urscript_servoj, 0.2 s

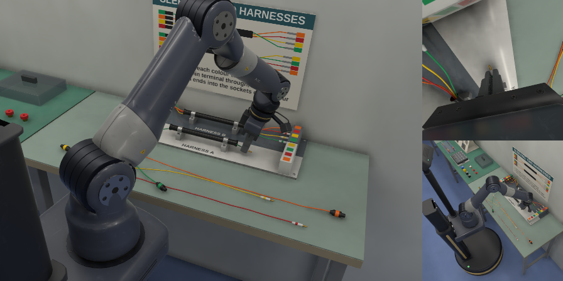R joints 20 51 74 14 62 -122, 547 -126 31, -2 24 -97, -100 -8 0, 5. Torso joints 456. Base. Camera -381 -430 691, 76 34 -55, 44 -89 6
servoj([0.3522, 0.8889, 1.2876, 0.2530, 1.0845, -2.1356])
rq_move(243)
set_torso([0.456])
set_base([0.000, 0.000, 0.0000])

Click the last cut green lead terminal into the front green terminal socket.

servoj([0.3706, 0.8719, 1.2591, 0.2448, 1.1321, -2.1398])
rq_move(255)
set_base([0.000, 0.000, 0.0003])
